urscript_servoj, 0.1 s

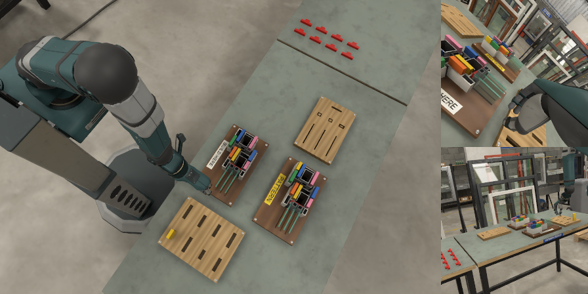R joints 90 49 132 -38 0, 76 -424 974, 0 0 -100, 0 -100 0, 18, tips 15 30 124, 21 63 125, 4 63 125. Torso joints 862. Base. Camera -76 -583 1960, 29 16 -94, 54 -84 2
servoj([1.5686, 0.8597, 2.3035, -0.6656, -0.0008])
rq_move(206)
set_thumb([0.015, 0.030, 0.124])
set_index([0.021, 0.063, 0.125])
set_middle([0.004, 0.063, 0.125])
set_torso([0.862])
set_base([0.000, 0.000, 0.0000])

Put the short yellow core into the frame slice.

servoj([1.5670, 0.8595, 2.3031, -0.6641, 0.0000])
rq_move(208)
set_thumb([0.015, 0.029, 0.124])
set_base([-0.059, 0.000, 0.0002])
